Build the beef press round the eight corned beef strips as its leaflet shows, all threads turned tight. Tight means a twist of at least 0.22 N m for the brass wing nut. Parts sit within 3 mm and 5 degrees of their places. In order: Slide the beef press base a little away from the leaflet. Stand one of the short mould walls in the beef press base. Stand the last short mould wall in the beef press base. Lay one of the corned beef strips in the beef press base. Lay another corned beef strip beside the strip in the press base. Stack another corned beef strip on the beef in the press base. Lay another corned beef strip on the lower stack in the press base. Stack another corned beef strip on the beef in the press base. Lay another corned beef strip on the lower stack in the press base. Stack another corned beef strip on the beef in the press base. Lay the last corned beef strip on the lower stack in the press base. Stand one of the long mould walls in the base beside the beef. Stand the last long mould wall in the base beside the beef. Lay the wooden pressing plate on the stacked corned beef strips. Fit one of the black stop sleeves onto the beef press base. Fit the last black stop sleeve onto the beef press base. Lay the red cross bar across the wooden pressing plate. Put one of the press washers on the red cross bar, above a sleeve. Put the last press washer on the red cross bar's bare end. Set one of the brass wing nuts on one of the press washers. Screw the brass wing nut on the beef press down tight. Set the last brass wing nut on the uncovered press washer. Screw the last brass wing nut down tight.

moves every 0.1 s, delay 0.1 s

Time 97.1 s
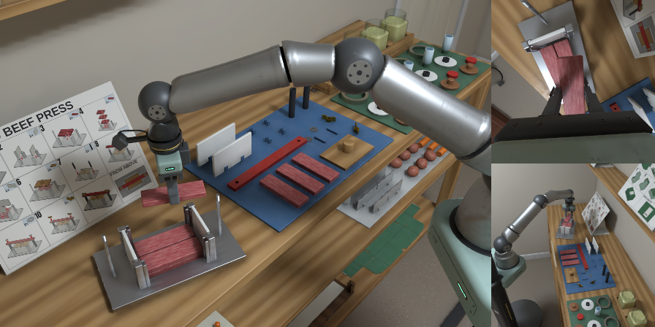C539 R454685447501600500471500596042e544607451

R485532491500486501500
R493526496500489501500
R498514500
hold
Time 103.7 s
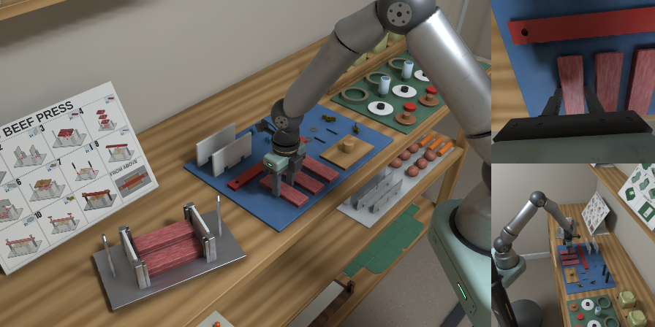C539 R518719493500600501569500573042e567588470

R500481499
R498468498500496500500
R494458495501491499500
R484455486501487499500
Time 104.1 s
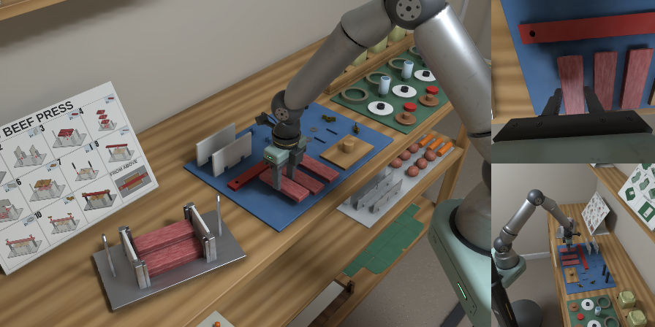C539 R518711492500600501567500574042e571584468

R475459477501484499500
R469467472501482499500
R465472469501482499500
R463476467501482499500
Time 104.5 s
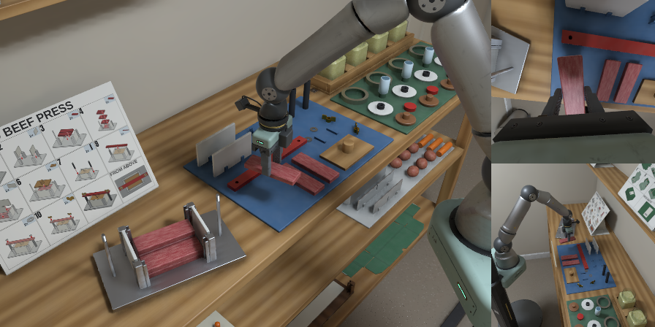C539 R508694484501600503548497588042e575578461

R461479466501482499500
R461481465501482500500
R460483465502483500500
R460485464502483500500e479514492
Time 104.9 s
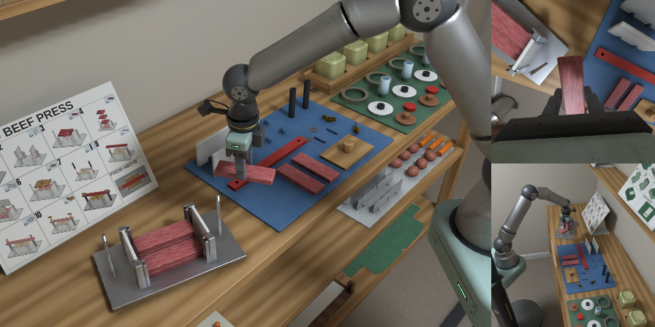C539 R491684468501600504522495597042e569581456

R460487464501482500500
R460491465501482500500
R459495463501482500500
R458503463501482501500
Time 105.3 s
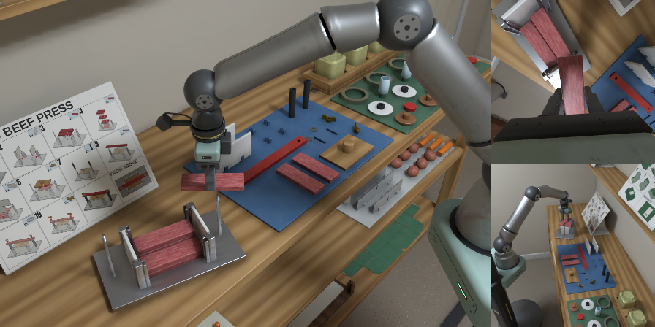C539 R474678452500600507495493600042e559588451

R460511465501482501500
R467525471501482501500
R474537477502483501500
R484537487501486501500
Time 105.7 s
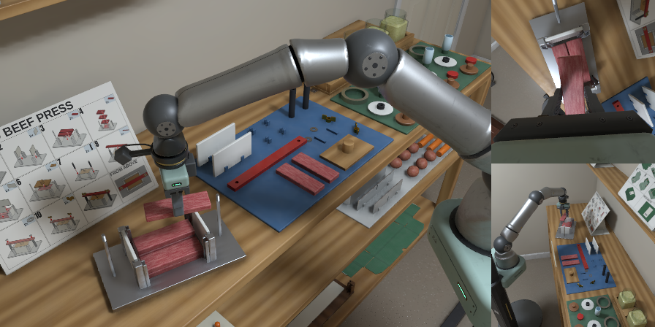C539 R457683437498600508468492594042e546603444

R493530495500490501500
R499517500500494501500
hold
hold
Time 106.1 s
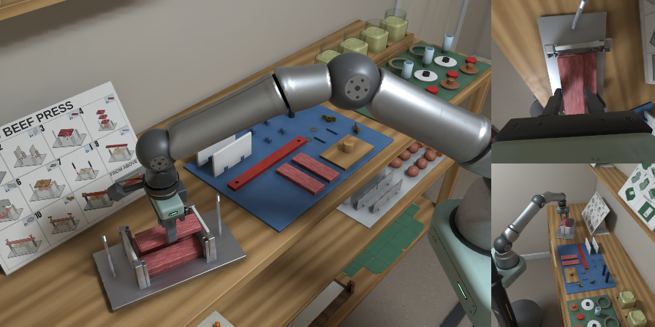C539 R453696434496600509453490588042e541611443

hold
R500500500
hold
R500501500
R500508499
R501516499
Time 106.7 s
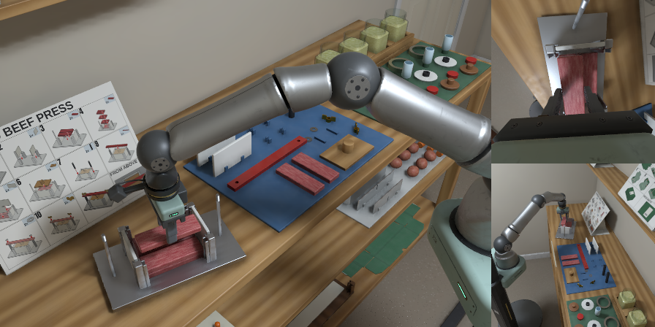C539 R453696433495600509453490588042e541610443

R501523499
R500525499
R500522500
R500515500
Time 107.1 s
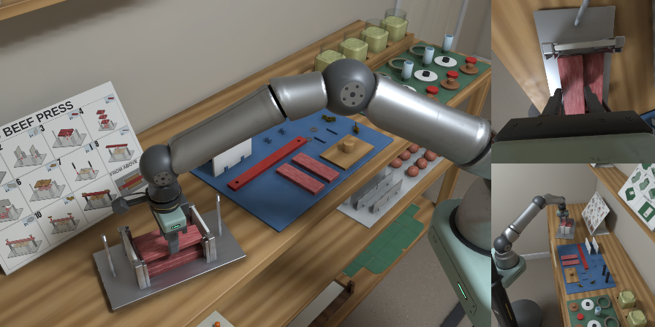C539 R453706433495600509453490588042e539614443

R500507500
hold
hold
R500500501500500500507
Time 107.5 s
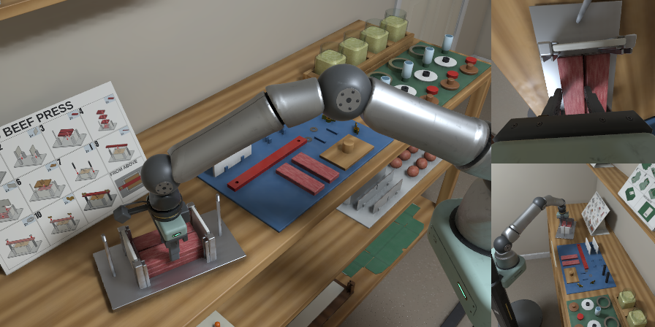C539 R453710433495600509453490588042e538616442

hold
hold
hold
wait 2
R501489500500502500505
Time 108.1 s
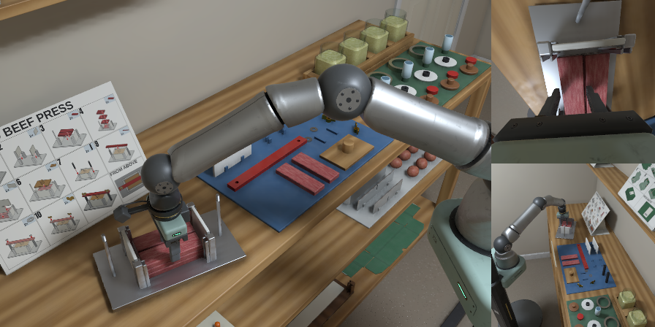C539 R453710433495600509453490588049e538616443

R502477501499505500500
R505462504499509500500
R510455509499513499500
R519455516499515499500
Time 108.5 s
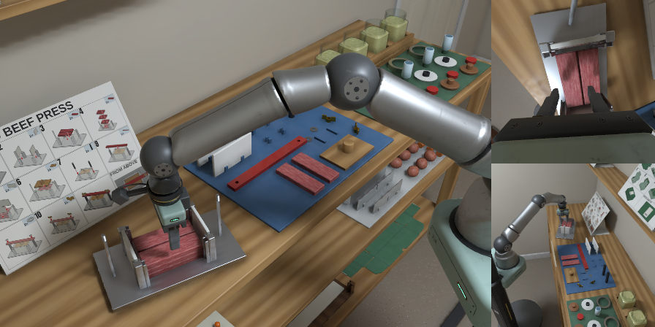C539 R455697435496600508462491592054e541611443

R527462524499515499500e526465515
R534472531499515500500
R537482534499515500500
R540491536499515499500
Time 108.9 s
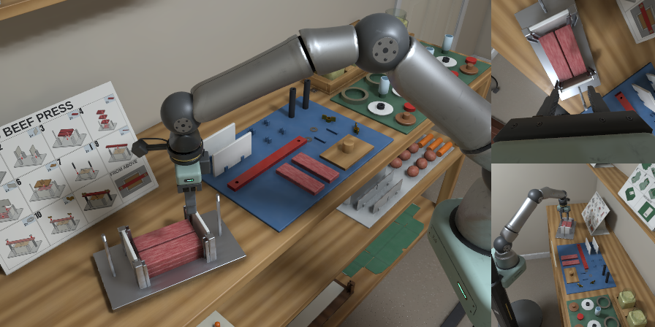C539 R467683446498600507485493599054e552595448

R540498537499515499500
R540502537498515499500
R540505536498515500500
R540509536499515500500
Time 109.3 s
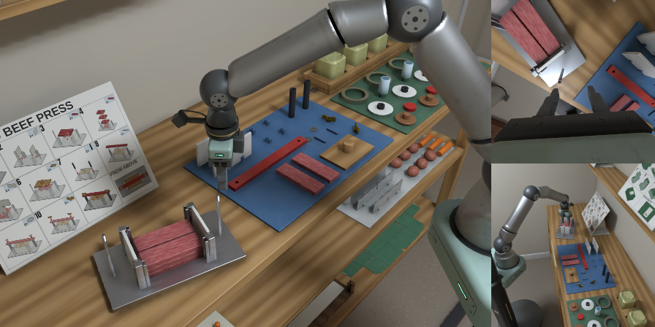C539 R485682462500600505508495600054e564584454

R540510536499515499500
R539511536499515500500
R539513536499515500500
R539514535499515500500
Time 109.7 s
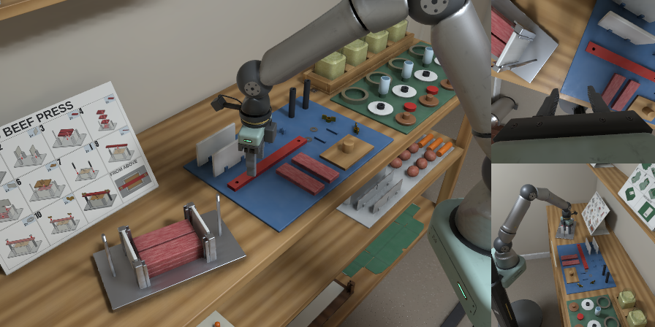C539 R502687479500600503530497595054e574578459

R538516535499515500500
R537519534499515500500
R536523533499515500500
R533528531499514500500
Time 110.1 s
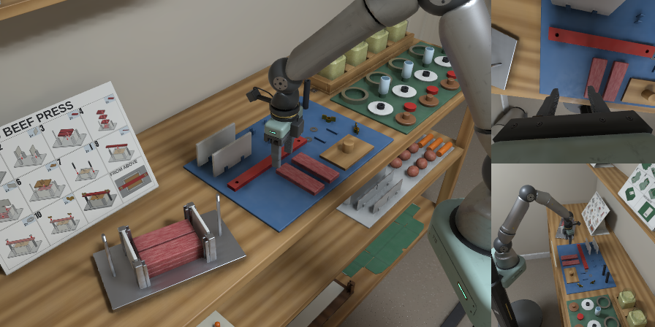C539 R518695494501600501552498586054e580576464

R530533527499514501500
R520532518500512501500e496511519
R510527509500509500500
R503515503500505500500
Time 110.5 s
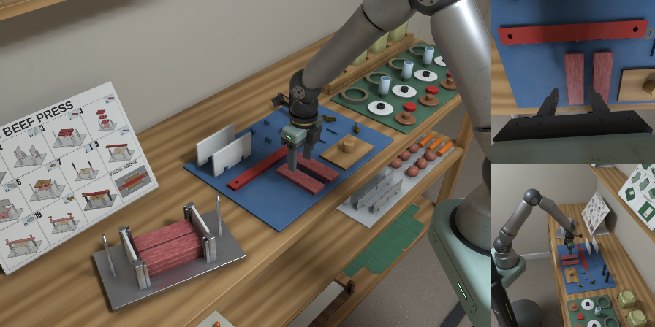C539 R529708504500600500567500574054e579580472

R501505501
hold
hold
hold
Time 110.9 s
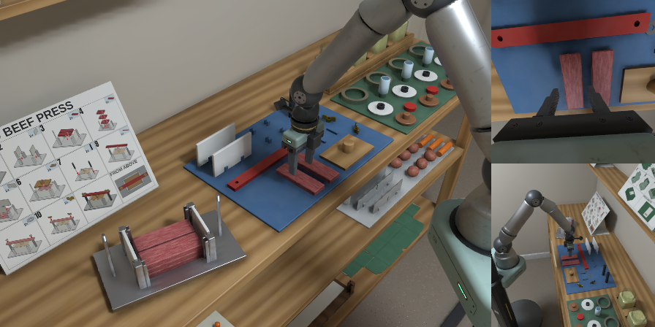C539 R530711505500600500569500572054e578582474

R499512500
R499524500500499500500
R499525500
R500519500
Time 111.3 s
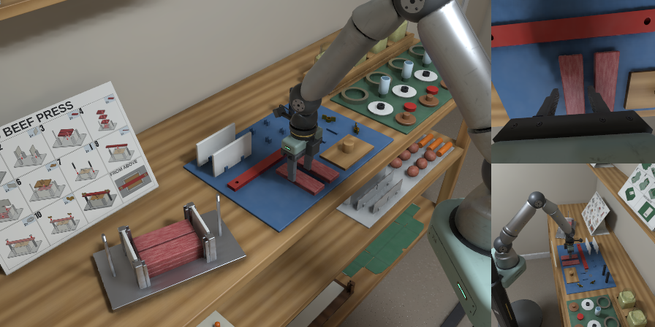C539 R529717505500600500569500573054e575584476

R500510500500500500500
R500503500
hold
R501500500500500500486
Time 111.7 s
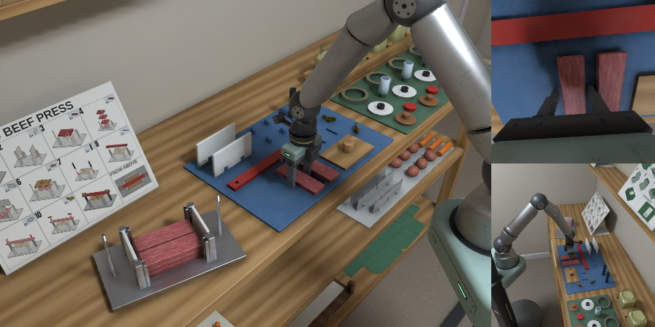C539 R529721505500600500569500573054e572587477

hold
R500500500
hold
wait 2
R500493500
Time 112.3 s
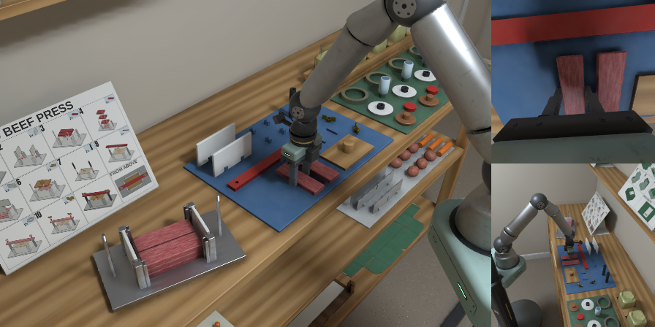C539 R529721505500600500569500573042e572587477

R500483500
R499470499500497500500
R497461498500494500500
R489456493500490500500
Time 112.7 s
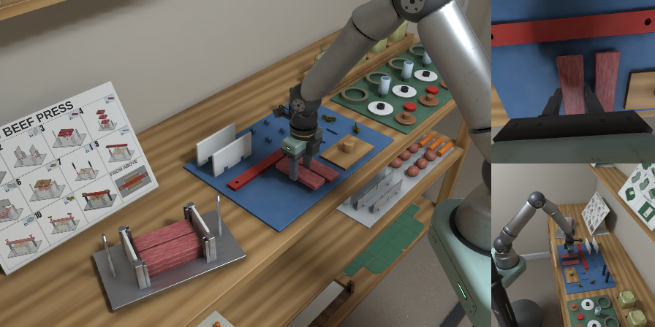C539 R529714504500600500567500574042e576583475

R481458486500487500500
R471466479500486500500
R465475474500485499500
R460482472500485499500
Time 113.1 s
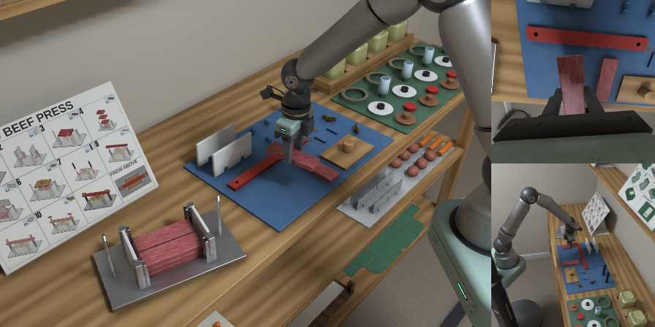C539 R521696499500600500553500585042e581577468

R459488471499485500500
R459490470499485500500
R458491470500485500500
R458490470500485501500
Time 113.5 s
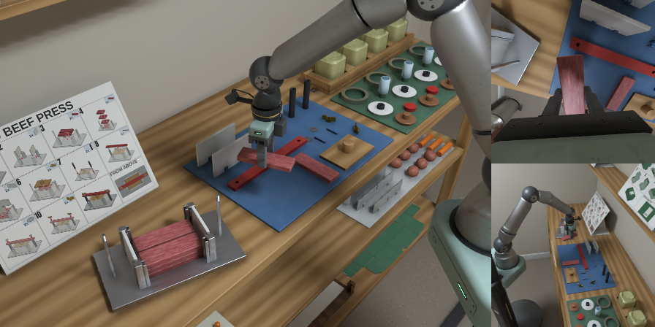C539 R504690486501600500532500595042e575580464

R459490470500485501500
R459491470500486500500
R458491470500486500500e476519496
R458491471500485500500
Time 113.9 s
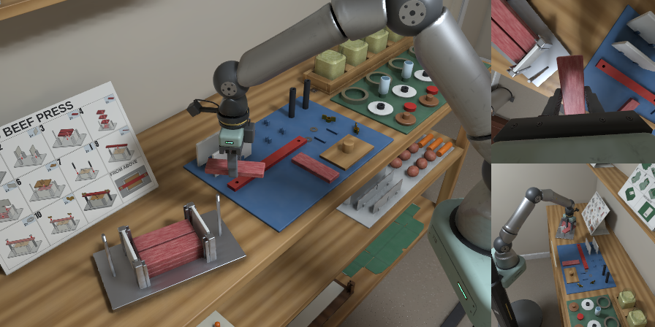C539 R486686472501600500510500600042e565585461

R459490471500485501500
R458490469500485501500
R459492470500485500500
R459500470500485500500
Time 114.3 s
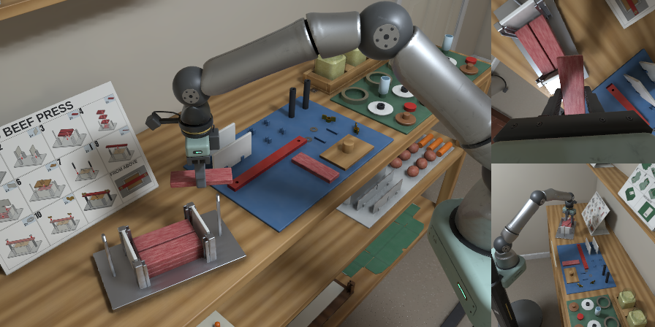C539 R467681458500600500487500599042e553596457

R460509471500485501500
R468524477500486501500
R477537484500486501500
R487537491500488501500
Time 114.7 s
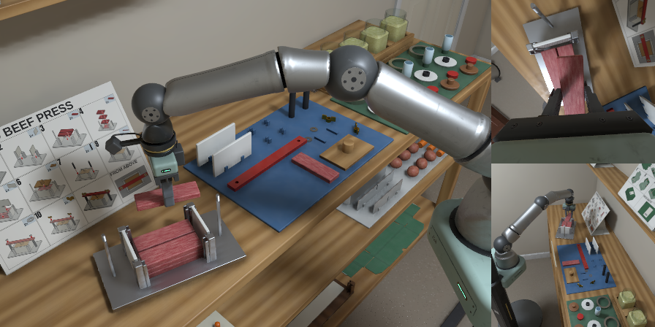C539 R451686446501600500465500594042e540613450

R495528497500492500500
R499514500500496500500
R500504500
hold
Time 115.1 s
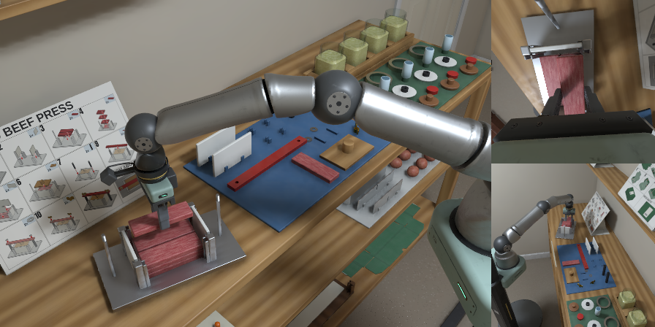C539 R448698444501600500453500588042e536622448

hold
R500500500
hold
R500502500
R500511500
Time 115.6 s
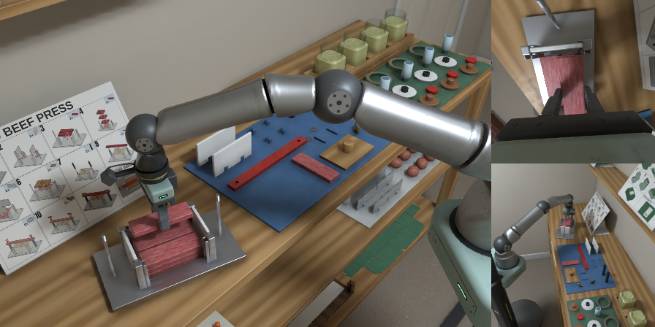C539 R448698444500600500453500588042e536622449

R500521500500500501500
R500523500
R500519500
R500510500
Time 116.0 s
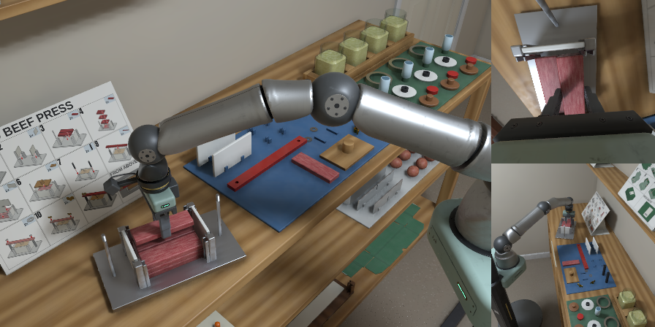C539 R448705444500600500453500588042e535624449

R500503500
R500500500
hold
R500500500500500500508
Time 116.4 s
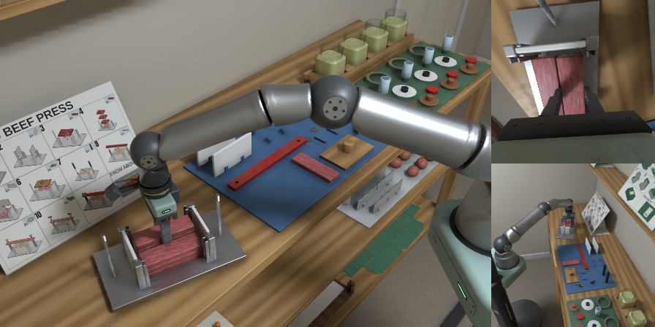C539 R448708444500600500453500588042e535625449

hold
hold
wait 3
R500493500
R500483500500501500505
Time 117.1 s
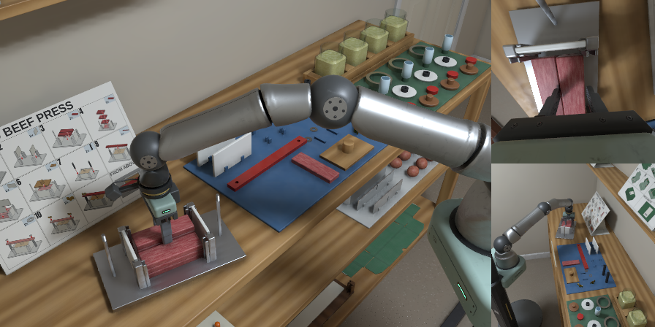C539 R448708444500600500453500588050e535625449

R501470501500505500500
R504460503500509500500
R511455508500511500500
R519457514500513500500
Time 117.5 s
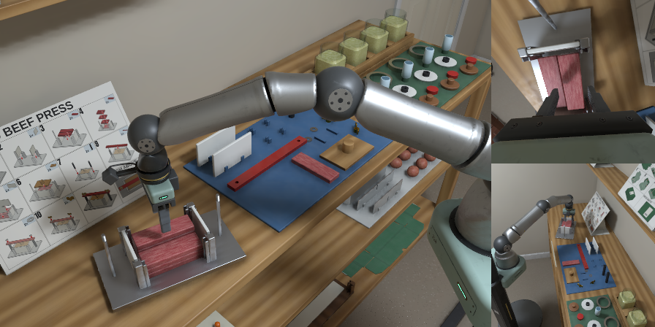C539 R448696444499600500459500591055e537619449

R528467521500513500500
R535480527499513499500e529461519
R539494530499513499500e530466520
R540503531500513500500e529470516
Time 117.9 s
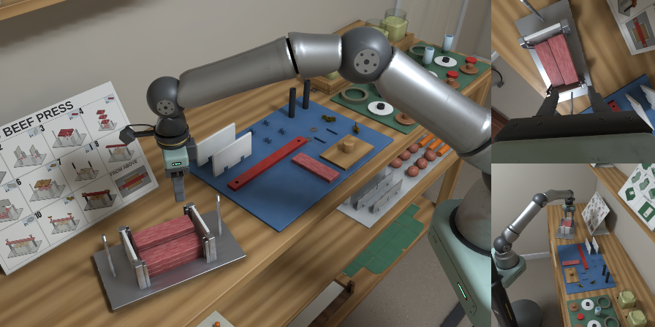C539 R460682453499600500478500598055e548601454

R541508531500513500500
R541509531500513499500
R541510531500513499500
R540509530500513500500
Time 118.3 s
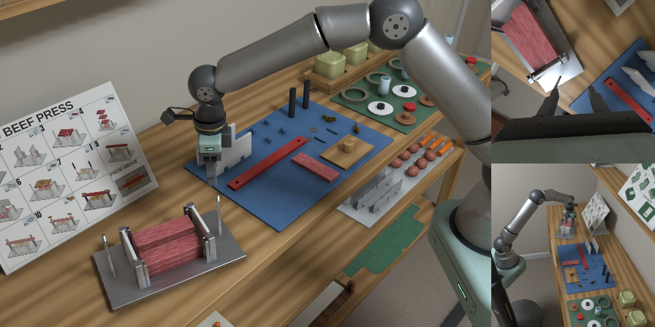C539 R478684467499600500498500600055e561589461

R540509531500513500500
R540510531500513499500
R541510531500513499500
R541509531500513500500
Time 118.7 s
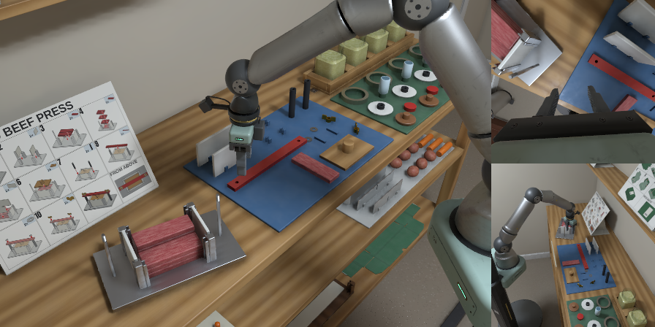C539 R495689481500600500518500598055e571582464

R541509531500513500500
R540510531500513500500
R540509531500513500500
R540510531500513499500
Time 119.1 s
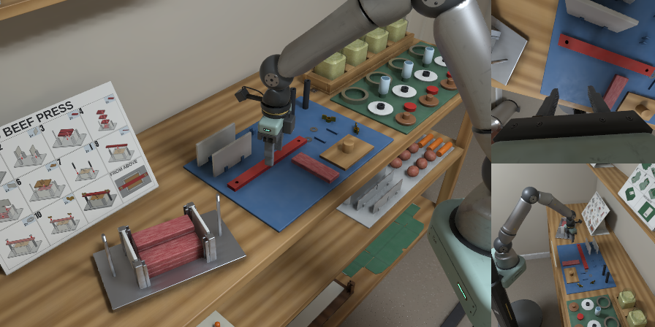C539 R513693495499600500538500593055e579578467

R540512531500513499500
R539515530500513500500
R537520527500513500500
R533526524500513500500e504507520
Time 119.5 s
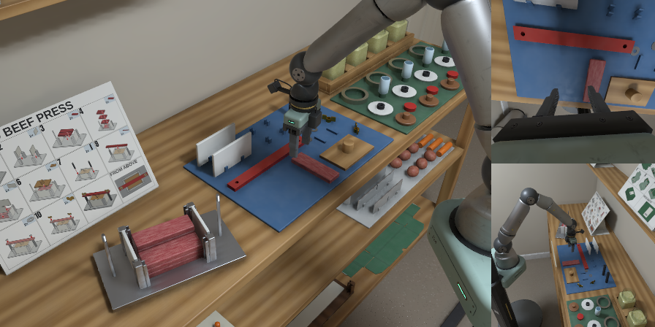C539 R531698509499600500556500583055e585577472

R521528517500510500500
R511524509500507500500
R503514502500504500500
hold
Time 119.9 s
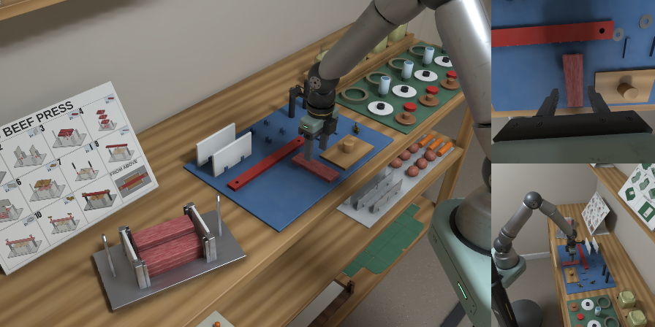C539 R540708516499600500567501574055e584581479

R500500500
hold
hold
R500510500501500499500
R500519500
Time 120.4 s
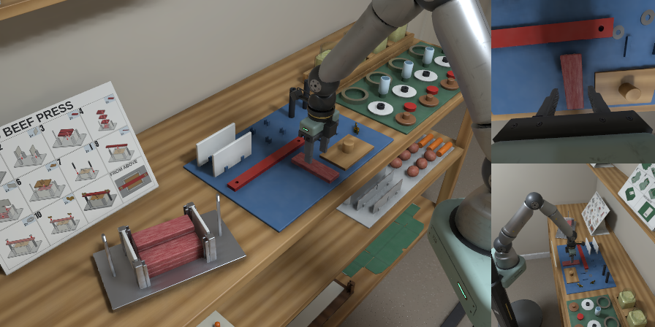C539 R541711517499600500569501573055e584581480

R500520500
R500515501
R500509500
R500503500
